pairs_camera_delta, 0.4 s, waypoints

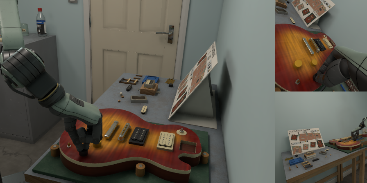R -148 146 678, -5 92 38, 96 -6 27, 0, tips 19 46 149, 22 63 150, 8 52 90, -14 48 80. Base. Camera 498, 5 -92 -39

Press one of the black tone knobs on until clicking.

position x=-2 y=+17 z=+8 rotation rx=+0.3 ry=+0.0 rz=+0.2 thumb thumb_x=+1 thumb_y=+8 thumb_z=-3 index index_x=+2 index_y=-12 index_z=-4 middle middle_x=+0 middle_y=+0 middle_z=-4 ring ring_x=+0 ring_y=+0 ring_z=-4 | base forward=+0 left=+0 turn_left=+0.0
